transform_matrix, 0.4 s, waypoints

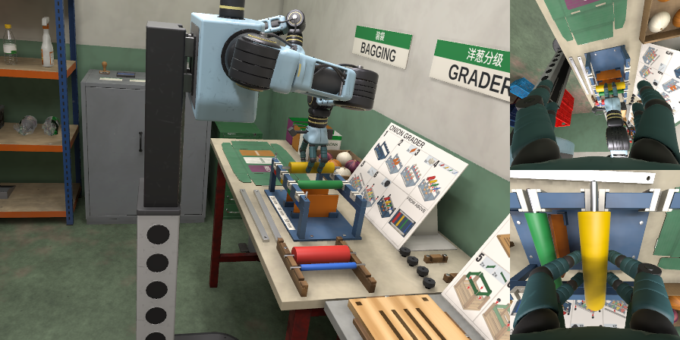R 364 131 146, 1 0 -100, -3 100 0, 29, tips 19 -23 130, 19 22 130, -19 22 130, -19 -23 130. L 334 370 360, -8 -38 -92, 98 -21 0, 112, tips 19 66 131, 19 -66 131, -19 -66 131, -19 66 131. Base. Camera -126 -1148 620, 22 91 -35, 98 -20 10
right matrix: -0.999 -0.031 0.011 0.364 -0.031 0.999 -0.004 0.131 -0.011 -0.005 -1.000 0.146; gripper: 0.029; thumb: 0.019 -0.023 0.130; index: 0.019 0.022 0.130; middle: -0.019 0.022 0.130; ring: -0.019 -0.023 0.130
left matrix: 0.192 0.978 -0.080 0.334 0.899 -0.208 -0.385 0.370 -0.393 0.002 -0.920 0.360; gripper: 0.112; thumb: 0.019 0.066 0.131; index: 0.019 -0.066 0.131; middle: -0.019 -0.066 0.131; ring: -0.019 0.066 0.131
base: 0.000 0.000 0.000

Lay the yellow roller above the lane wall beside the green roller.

right matrix: -0.999 -0.032 0.013 0.364 -0.032 0.999 -0.004 0.131 -0.013 -0.005 -1.000 0.138; gripper: 0.014; thumb: 0.019 0.002 0.119; index: 0.019 -0.014 0.110; middle: -0.019 -0.015 0.110; ring: -0.019 0.015 0.110
left matrix: 0.191 0.978 -0.081 0.334 0.899 -0.208 -0.385 0.369 -0.393 0.001 -0.919 0.360
